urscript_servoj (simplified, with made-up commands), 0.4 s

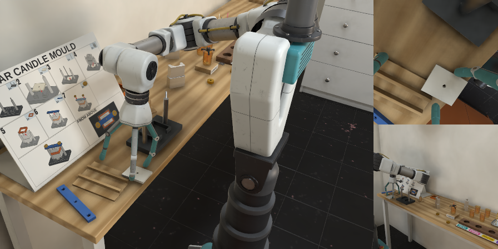R joints 69 21 -83 117 -110 89 87, 322 88 24, -2 17 -99, -99 -10 0, 108, tips 0 -96 200, 37 21 200, -37 21 199. Torso joints 328. Base. Camera -131 678 718, 36 -72 -59, -87 -49 6
servoj([1.2062, 0.3672, -1.4412, 2.0356, -1.9239, 1.5497, 1.5131])
rq_move(97)
set_thumb([0.000, -0.096, 0.200])
set_index([0.037, 0.021, 0.200])
set_middle([-0.037, 0.021, 0.199])
set_torso([0.328])
set_base([0.000, 0.000, 0.0000])

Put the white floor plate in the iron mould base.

servoj([1.2011, 0.3690, -1.4457, 2.0328, -1.9316, 1.5435, 1.5093])
rq_move(102)
set_index([0.032, 0.018, 0.200])
set_middle([-0.032, 0.019, 0.199])
